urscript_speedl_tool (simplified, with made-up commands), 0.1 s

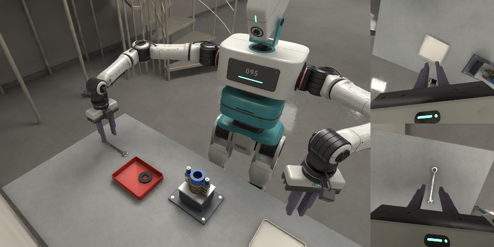R -350 748 829, -1 100 0, 61 1 79, 45. L 320 628 379, 0 100 0, -100 0 8, 22. Base. Camera 1671, 0 63 78, 100 -1 0

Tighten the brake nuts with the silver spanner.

right: speedl(in_tool([-0.005, 0.002, 0.055, 0.00, 0.00, -0.04]), a=5)
right: rq_move(164)
left: speedl(in_tool([0.000, 0.000, 0.000, 0.00, 0.00, 0.00]), a=5)
left: rq_move(211)
set_base([0.000, 0.000, 0.00])
